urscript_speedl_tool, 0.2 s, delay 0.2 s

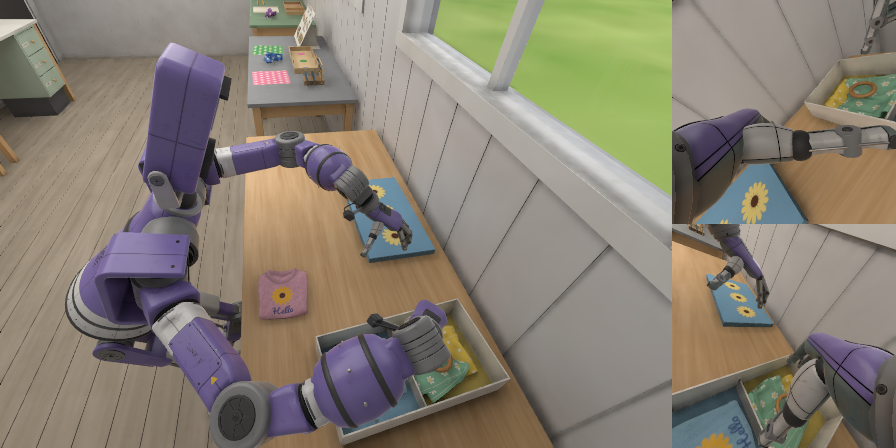R 195 655 336, -3 99 13, 60 -8 79, 71, tips 15 -12 123, 15 103 124, 6 44 74, -10 40 66. L 168 673 612, 5 100 -1, -99 5 14, 96, tips 112 11 64, 21 -102 125, 4 -106 125, -12 -97 121. Base. Camera 841, 3 70 71, 100 -4 0

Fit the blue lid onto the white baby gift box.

speedl(in_tool([0.000, 0.000, 0.000, 0.00, 0.00, 0.00]), a=5) # right
rq_move(67) # right
set_thumb([0.000, 0.000, 0.000]) # right
set_index([0.000, 0.000, 0.000]) # right
set_middle([0.000, 0.000, 0.000]) # right
set_ring([0.000, 0.000, 0.000]) # right
speedl(in_tool([0.000, 0.000, 0.000, 0.00, 0.00, 0.00]), a=5) # left
rq_move(6) # left
set_thumb([0.014, -0.015, -0.030]) # left
set_index([0.000, 0.000, 0.000]) # left
set_middle([0.000, 0.000, 0.000]) # left
set_ring([0.000, -0.019, 0.000]) # left
set_base([0.000, 0.000, 0.00])
